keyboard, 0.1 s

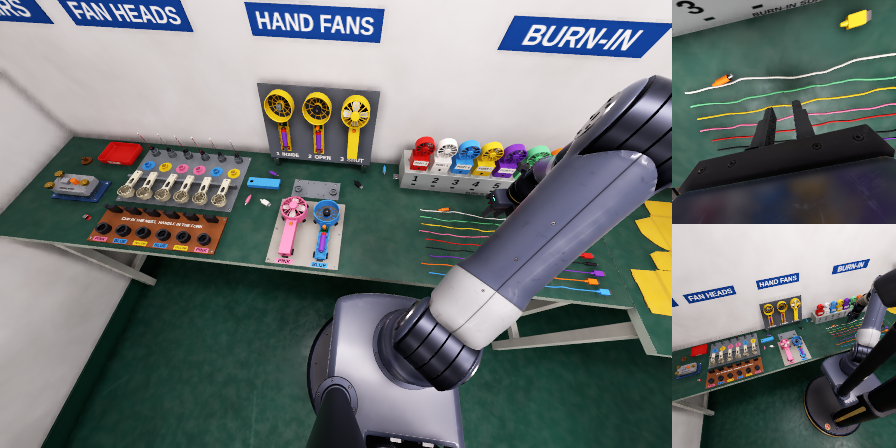R 490 659 412, 0 99 14, 100 0 0, 26. Base. Camera 743, 0 87 49, 100 0 0

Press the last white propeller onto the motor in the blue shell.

> d27 w1 i1
